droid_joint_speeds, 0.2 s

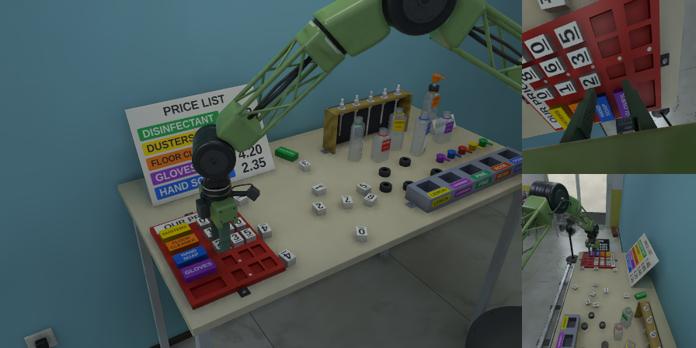R joints -14 56 78 0 46 -20, 992 235 880, 1 0 -100, -57 82 0, 43. Torso joints 676. Base. Camera 787 985 1540, 12 -84 -52, -99 -13 -2

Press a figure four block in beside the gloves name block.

[0.16, -0.20, 0.54, 0.03, -0.32, 0.00, 0.59, 0.000, 0.000, 0.000, 0.00]
